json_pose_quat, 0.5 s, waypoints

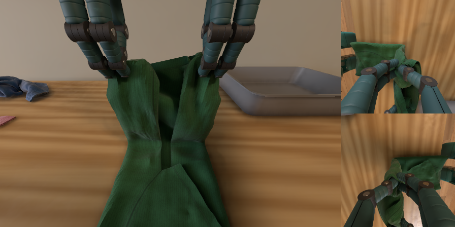R 375 -58 196, 1 0 -100, -100 0 -1, 0, tips 0 -9 146, 12 5 148, -12 6 147. L 373 76 196, 0 0 -100, 100 -1 0, 0, tips 0 8 147, 12 -6 148, -12 -6 147. Base. Head 0 34. Camera 196 0 234, 82 0 -57, 0 -100 0
{"right": {"position": [0.375, -0.058, 0.196], "rotation": [0.005, -0.708, 0.706, -0.002], "gripper": 0.000, "thumb": [0.000, -0.009, 0.146], "index": [0.012, 0.005, 0.148], "middle": [-0.012, 0.006, 0.147]}, "left": {"position": [0.373, 0.076, 0.196], "rotation": [0.001, -0.710, -0.705, 0.000], "gripper": 0.000, "thumb": [0.000, 0.008, 0.147], "index": [0.012, -0.006, 0.148], "middle": [-0.012, -0.006, 0.147]}, "base": [0.000, 0.000, 0.000], "head": [-0.001, 0.602]}

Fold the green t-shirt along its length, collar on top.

{"right": {"position": [0.364, -0.058, 0.200], "rotation": [0.004, -0.708, 0.706, -0.001], "thumb": [0.000, 0.007, 0.139], "index": [0.012, -0.009, 0.142], "middle": [-0.012, -0.005, 0.142]}, "left": {"position": [0.363, 0.076, 0.200], "rotation": [0.002, -0.710, -0.704, 0.001], "thumb": [0.000, -0.009, 0.139], "index": [0.012, 0.008, 0.142], "middle": [-0.012, 0.006, 0.142]}}
